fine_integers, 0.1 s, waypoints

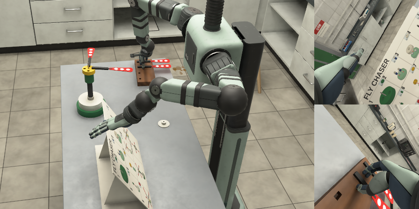R 215 -567 40, -1 1 -100, -4 -100 -1, 30, tips 13 18 105, 20 61 106, 5 60 105, -8 33 55. L 470 312 320, 1 0 -100, -96 27 0, 25, tips 47 -87 62, 23 -120 82, 3 -129 85, -15 -122 82. Base. Camera 590 1368 1292, -19 -77 -61, -98 21 4
21481,-56681,4046,-31342,560,105,2973,1254,1824,10451,1955,6086,10550,549,6028,10490,-809,3340,5547,46962,31225,32046,-18973,24947,9,2476,4685,-8730,6231,2271,-12021,8156,339,-12911,8527,-1512,-12192,8191,0,0,0

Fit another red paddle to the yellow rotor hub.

21471,-56639,3988,-31320,565,103,2116,1254,2324,10451,1959,5514,10556,549,5628,10490,-808,3340,5557,47026,31280,31998,-18976,24951,1,2454,4786,-8689,6227,2274,-12008,8171,322,-12891,8522,-1510,-12102,8237,-44,3,1
